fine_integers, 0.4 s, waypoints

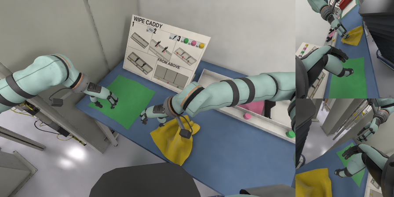R 312 -55 127, 0 0 -100, 37 93 0, 46, tips 13 10 105, 20 68 105, 5 68 106. L 391 117 152, 0 0 -100, 5 100 0, 31, tips 13 -18 105, 20 -61 105, 5 -61 105. Base. Camera 114 -9 577, 57 -7 -82, -11 -99 1
31247,-5452,12739,-5925,-30812,-36,4562,1282,1008,10457,1980,6844,10513,527,6817,10565,39064,11711,15224,-791,-31400,-69,3076,1271,-1759,10454,1992,-6087,10532,541,-6103,10545,0,0,0

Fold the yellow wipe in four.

31277,-7177,8528,1176,-31330,-109,4576,1290,1013,10454,1978,6804,10508,527,6813,10560,39067,11769,15216,-790,-31401,-58,3118,1278,-1799,10454,1983,-6118,10514,539,-6086,10504,0,-9,-4
